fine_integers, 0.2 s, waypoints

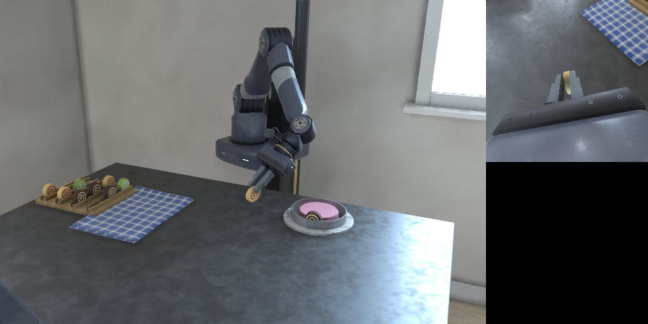R 493 404 864, 72 -21 -66, -11 -98 19, 14. Base. Camera 1459 1218 1376, -71 -63 -33, -67 74 1
49279,40387,86444,26816,-400,11677,1418,0,0,0

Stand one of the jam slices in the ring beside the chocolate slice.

46359,44967,86407,26617,-1384,11715,1385,-5,-2,0
